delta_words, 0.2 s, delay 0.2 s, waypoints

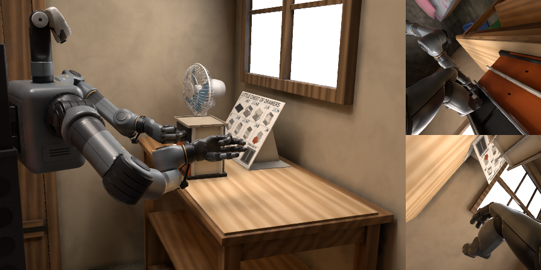R 110 327 1294, 91 -12 -40, 38 -15 91, 50, tips 17 14 124, 27 80 125, 6 80 125, -13 40 67. L -76 339 1585, 95 0 32, -30 -26 92, 7, tips 23 -35 123, 25 -60 125, 6 -56 124, -14 -43 56. Base. Camera 1262, 0 21 98, 100 -1 0

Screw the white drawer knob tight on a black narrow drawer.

R right 1 close 1t500500500i500499500m500500500r500500500 L left 1 down 2 away 2 tipaway 20 tipleft 7 close 7t490486495i499510496m500504498r500501501 B500500499
